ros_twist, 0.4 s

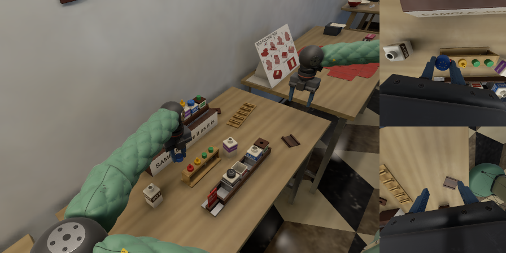R 644 -360 183, 0 0 -100, -98 -18 0, 70. L 776 225 137, 0 1 -100, -10 -99 -1, 34. Camera 216 522 807, 64 -42 -64, -60 -79 -9

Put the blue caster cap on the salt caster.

right_twist: {linear: {x: 0.000, y: -0.001, z: 0.000}, angular: {x: 0.00, y: 0.00, z: 0.00}}
right_gripper: {position: 0.070}
left_twist: {linear: {x: -0.097, y: -0.223, z: 0.022}, angular: {x: -0.02, y: -0.01, z: 0.98}}
left_gripper: {position: 0.029}
